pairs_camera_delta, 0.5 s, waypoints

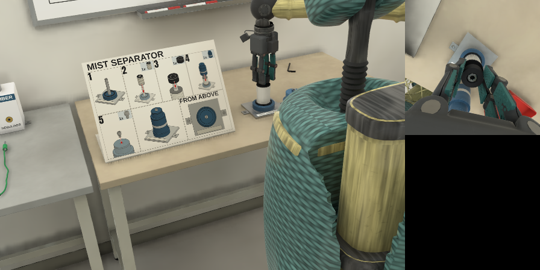R 207 -200 1504, 6 87 50, 76 -37 54, 37. Base. Camera 700, -6 -87 -49

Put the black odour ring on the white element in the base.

position x=+0 y=+9 z=+4 rotation rx=-0.1 ry=-0.1 rz=+0.2 grip=-11 | base forward=+0 left=+0 turn_left=+0.0
